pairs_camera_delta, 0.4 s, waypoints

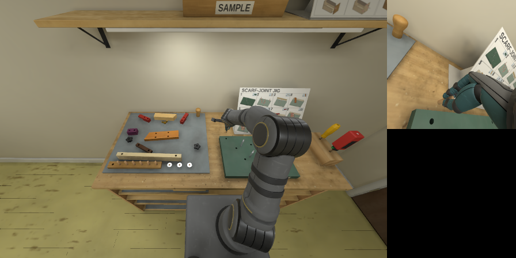R 207 -4 794, 0 66 75, 50 -65 57, 1, tips 12 31 104, 19 42 105, 5 46 105. Base. Head 0 49. Camera 1543, 0 -66 -75

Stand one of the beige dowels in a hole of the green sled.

position x=-2 y=+23 z=-23 grip=-1 thumb thumb_x=+0 thumb_y=+6 thumb_z=-2 index index_x=+0 index_y=+1 index_z=+0 middle middle_x=+1 middle_y=-3 middle_z=-1 | base forward=+0 left=+0 turn_left=+0.0
